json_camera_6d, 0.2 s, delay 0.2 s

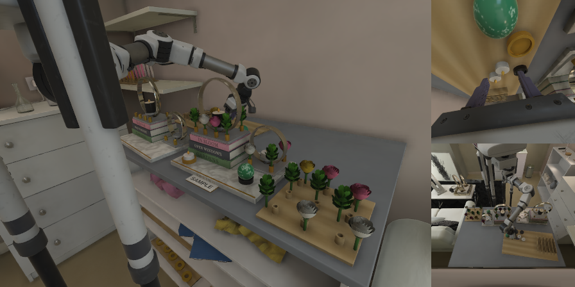R 55 -114 982, -38 63 67, -65 34 -68, 62. Base. Camera 351, -7 -92 -39
{"arm": {"position": [0.055, -0.114, 0.982], "rotation": [0.659, 0.697, -0.282, -0.648, 0.336, -0.684], "gripper": 0.062}, "base": [0.000, 0.000, 0.000]}

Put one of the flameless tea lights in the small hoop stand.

{"arm": {"position": [0.049, -0.104, 0.994], "rotation": [0.662, 0.695, -0.282, -0.646, 0.338, -0.684], "gripper": 0.062}, "base": [0.000, 0.000, 0.000]}
